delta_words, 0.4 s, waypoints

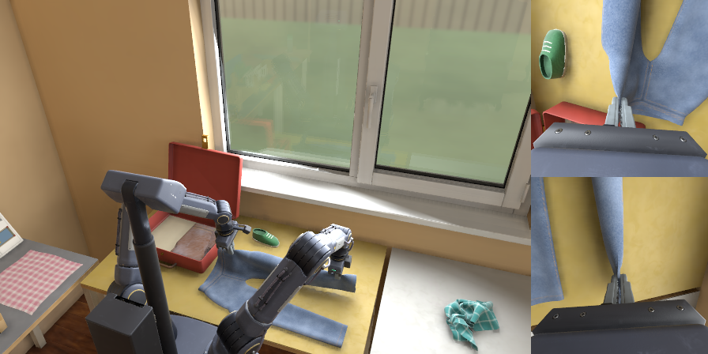R 232 1148 1173, 8 98 20, 35 -21 91, 4. L -168 1144 1316, 8 98 20, -34 21 -91, 3. Base. Camera 1245, -2 52 85, 100 3 0

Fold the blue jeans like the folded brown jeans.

R left 17 up 9 near 43 tipaway 4 tipright 2 close 4 L left 14 up 13 near 34 tipaway 4 tipright 2 close 3 B500500500
